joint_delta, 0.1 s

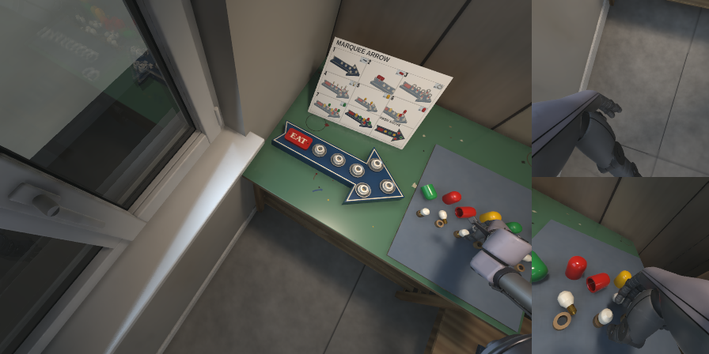R joints -43 51 76 3 -36 111, 153 -714 883, 0 1 -100, 21 -98 -1, 36, tips 15 21 124, 23 72 125, 5 73 125, -11 40 67, -27 37 60. L joints -34 0 51 6 -32 0, -168 256 660, -79 -9 -61, -61 -3 79, 96, tips 15 12 123, 26 -105 124, 5 -106 125, -16 -106 122, -40 -102 103. Torso joints 646. Base. Camera 214 -15 1733, 35 -10 -93, -27 -96 0

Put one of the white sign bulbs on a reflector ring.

R516488487497502485499t500500500i500500500m500500500r500500500l500500500 L500501501501499500500t500500500i500500500m500500500 B500500500
